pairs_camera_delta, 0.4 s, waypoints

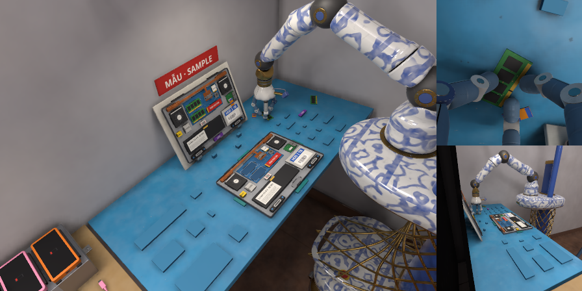R 205 -141 1255, 11 73 67, -86 41 -31, 24, tips 0 -21 146, 15 12 146, -15 12 146. Base. Camera 775, -12 -73 -67

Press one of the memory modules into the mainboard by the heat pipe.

position x=-1 y=-4 z=-4 rotation rx=-0.2 ry=+0.0 rz=+0.0 grip=-16 thumb thumb_x=+0 thumb_y=+6 thumb_z=-2 index index_x=-3 index_y=-5 index_z=-2 middle middle_x=+3 middle_y=-5 middle_z=-2 | base forward=+0 left=+0 turn_left=+0.0
